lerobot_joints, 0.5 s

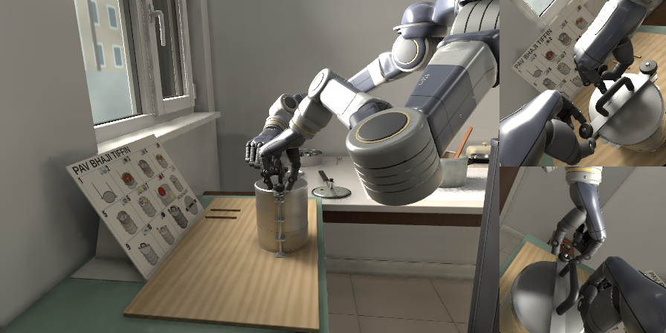R joints 45 66 -97 92 102 -36 -45, 472 -2 179, 10 33 -94, 24 91 35, 0, tips 21 44 81, 17 51 125, 6 43 74, -10 40 66, -22 39 60. L joints 43 61 -93 119 29 -83 62, 431 78 189, 1 0 -100, -98 20 -1, 15, tips 17 -26 124, 15 -68 126, 7 -45 69, -10 -42 62, -22 -40 56. Torso joints 634. Base. Camera 354 830 429, 18 -95 -25, -98 -18 -5
{"right_j1.pos": 45.0, "right_j2.pos": 65.7, "right_j3.pos": -96.9, "right_j4.pos": 92.5, "right_j5.pos": 101.9, "right_j6.pos": -35.8, "right_j7.pos": -45.3, "right_grip.pos": 0, "right_thumb_x.pos": 20.9, "right_thumb_y.pos": 44.3, "right_thumb_z.pos": 80.6, "right_index_x.pos": 16.6, "right_index_y.pos": 51.3, "right_index_z.pos": 125.5, "right_middle_x.pos": 6.0, "right_middle_y.pos": 43.4, "right_middle_z.pos": 74.5, "right_ring_x.pos": -10.2, "right_ring_y.pos": 40.1, "right_ring_z.pos": 66.2, "right_little_x.pos": -22.4, "right_little_y.pos": 38.8, "right_little_z.pos": 59.5, "left_j1.pos": 42.5, "left_j2.pos": 60.8, "left_j3.pos": -93.4, "left_j4.pos": 118.9, "left_j5.pos": 29.3, "left_j6.pos": -83.3, "left_j7.pos": 61.6, "left_grip.pos": 16, "left_thumb_x.pos": 17.0, "left_thumb_y.pos": -26.1, "left_thumb_z.pos": 123.9, "left_index_x.pos": 14.9, "left_index_y.pos": -68.1, "left_index_z.pos": 125.7, "left_middle_x.pos": 6.8, "left_middle_y.pos": -45.0, "left_middle_z.pos": 69.2, "left_ring_x.pos": -9.7, "left_ring_y.pos": -42.1, "left_ring_z.pos": 61.7, "left_little_x.pos": -21.8, "left_little_y.pos": -40.4, "left_little_z.pos": 55.6, "t1.pos": 634.3, "forward.pos": 0.0, "left.pos": 0.0, "turn_left.pos": 0.0}

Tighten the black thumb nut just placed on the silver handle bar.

{"right_j1.pos": 44.3, "right_j2.pos": 65.3, "right_j3.pos": -97.7, "right_j4.pos": 91.4, "right_j5.pos": 101.2, "right_j6.pos": -35.8, "right_j7.pos": -45.5, "right_grip.pos": 0, "right_thumb_x.pos": 20.8, "right_thumb_y.pos": 44.4, "right_thumb_z.pos": 80.6, "right_index_x.pos": 16.6, "right_index_y.pos": 53.4, "right_index_z.pos": 125.5, "right_middle_x.pos": 5.8, "right_middle_y.pos": 43.3, "right_middle_z.pos": 74.2, "right_ring_x.pos": -10.2, "right_ring_y.pos": 40.1, "right_ring_z.pos": 66.1, "right_little_x.pos": -22.4, "right_little_y.pos": 38.5, "right_little_z.pos": 59.2, "left_j1.pos": 42.5, "left_j2.pos": 60.9, "left_j3.pos": -93.2, "left_j4.pos": 118.7, "left_j5.pos": 29.5, "left_j6.pos": -83.2, "left_j7.pos": 61.4, "left_grip.pos": 12, "left_thumb_x.pos": 16.0, "left_thumb_y.pos": -26.3, "left_thumb_z.pos": 123.4, "left_index_x.pos": 15.0, "left_index_y.pos": -67.4, "left_index_z.pos": 125.0, "left_middle_x.pos": 6.8, "left_middle_y.pos": -45.1, "left_middle_z.pos": 68.5, "left_ring_x.pos": -9.7, "left_ring_y.pos": -42.1, "left_ring_z.pos": 61.8, "left_little_x.pos": -21.6, "left_little_y.pos": -40.4, "left_little_z.pos": 55.6, "t1.pos": 633.6, "forward.pos": 0.0, "left.pos": 0.0, "turn_left.pos": 0.0}
